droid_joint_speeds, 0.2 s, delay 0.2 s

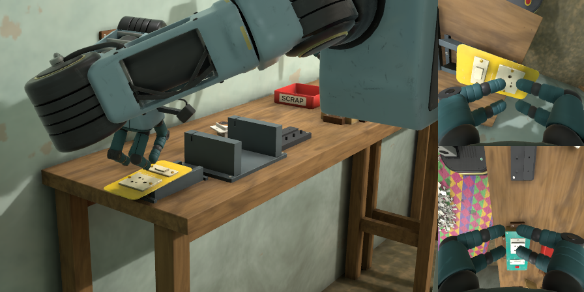R joints 104 91 -104 108 -90 89 -163, 394 -432 144, 0 0 -100, 100 0 0, 14, tips 19 -15 109, 19 15 109, -19 15 109, -19 -15 110. L joints 59 44 -70 114 -117 92 174, 439 154 57, 11 -3 -99, -34 94 -7, 13, tips 19 14 109, 19 -15 109, -19 -15 109, -19 14 109. Torso joints 672. Base. Camera -313 898 434, 59 -75 -31, -79 -62 0

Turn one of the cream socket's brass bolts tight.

[0.00, 0.00, 0.00, 0.00, 0.00, 0.00, 0.00, 0.88, 0.000, 0.000, 0.000, 0.000, 0.000, 0.000, 0.000, 0.000, 0.000, 0.000, 0.000, 0.000, -0.14, 0.00, -0.08, -0.09, -0.15, -0.17, -0.05, 0.88, 0.000, 0.000, 0.000, 0.000, 0.000, 0.000, 0.000, 0.000, 0.000, 0.000, 0.000, 0.000, 0.000, 0.000, 0.000, 0.00]
